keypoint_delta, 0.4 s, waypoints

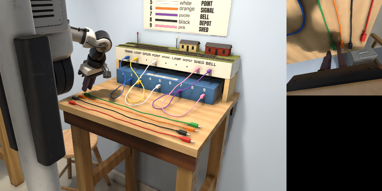R -233 368 971, -37 90 23, -54 0 -84, 20. Base. Camera 407, 0 38 92, 100 -1 0

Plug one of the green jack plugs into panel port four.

R499522499501501500501501500 B499500500
